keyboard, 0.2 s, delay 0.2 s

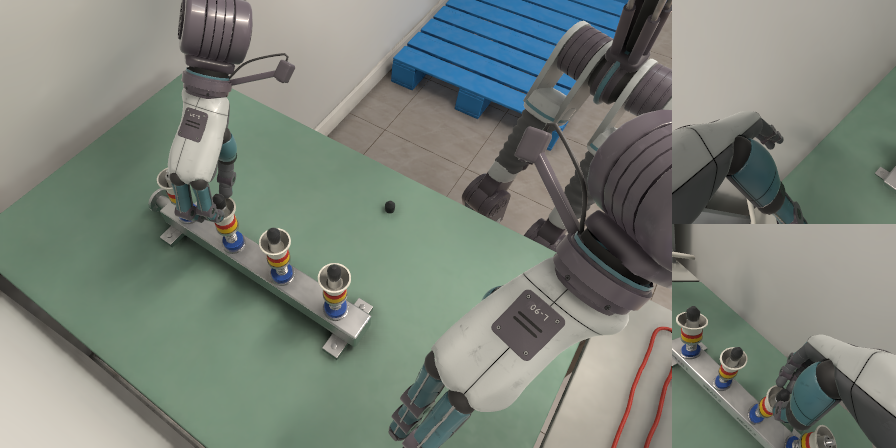R -193 608 452, -2 100 1, -40 0 -92, 23, tips 21 36 153, 33 80 154, 9 80 154. L 111 472 132, 0 100 0, 77 0 64, 119, tips 21 13 152, 30 -130 154, 6 -130 154. Base. Camera 794, -1 83 55, 100 2 0

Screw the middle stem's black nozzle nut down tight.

R> s1 q11 x1
